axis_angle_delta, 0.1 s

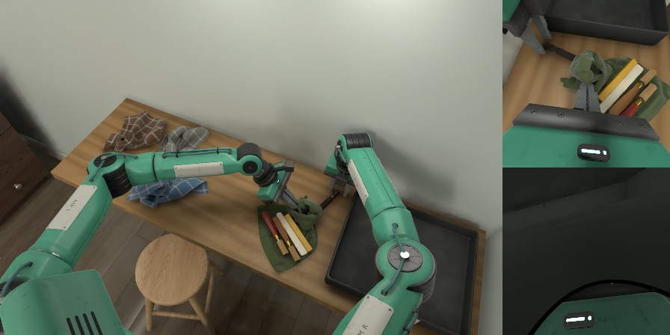R 784 -179 19, 0 -1 -100, -3 -100 1, 36. L 661 -73 39, 8 -67 -74, -100 -2 -8, 2. Base. Camera 133 -191 927, 53 26 -80, 44 -90 0

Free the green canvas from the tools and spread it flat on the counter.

right position: -0.5 0.0 0.0
left position: 0.0 0.0 0.0; gripper: 0.0
base: 0.0 0.0 0.0
